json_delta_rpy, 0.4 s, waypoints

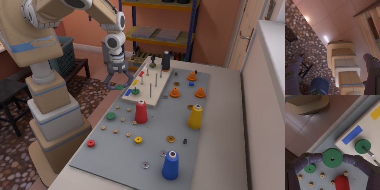R 204 -497 945, 0 -1 -100, 95 -30 0, 34, tips 0 -26 129, 0 25 130. L 454 134 1057, 0 0 -100, 0 -100 0, 126, tips 0 75 146, 0 -74 147. Base. Camera -207 -1146 1480, 52 61 -60, 76 -65 0

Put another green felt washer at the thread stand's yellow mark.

{"right": {"position": {"x": 117.7, "y": 32.0, "z": 18.9}, "rotation": {"roll": 0.0, "pitch": -0.1, "yaw": 16.7}, "grip": 0.15, "thumb": {"thumb_x": 0.0, "thumb_y": 1.7, "thumb_z": -0.6}, "index": {"index_x": 0.0, "index_y": -2.3, "index_z": -0.7}}, "left": {"position": {"x": 0.5, "y": -0.2, "z": 0.0}}}
